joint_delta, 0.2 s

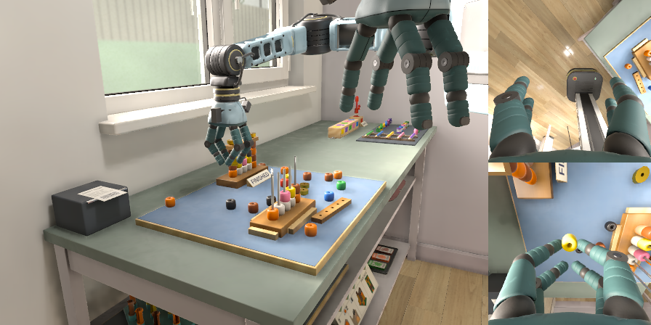R joints 97 52 -107 85 -86 78 78, 532 -301 122, 1 -1 -100, -70 71 -1, 18, tips 19 -17 131, 19 17 131, -19 11 129, -19 -10 128. L joints 113 49 -96 105 -72 97 -33, 446 185 289, 0 0 -100, 0 -100 0, 112, tips 19 66 131, 19 -66 131, -19 -66 131, -19 66 131. Torso joints 639. Base. Camera 684 526 337, -21 -94 -26, -97 23 -4

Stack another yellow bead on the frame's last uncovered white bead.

R515467515580503519610485t500504498i500492498m500500500r500500500 L500500500501500500500500
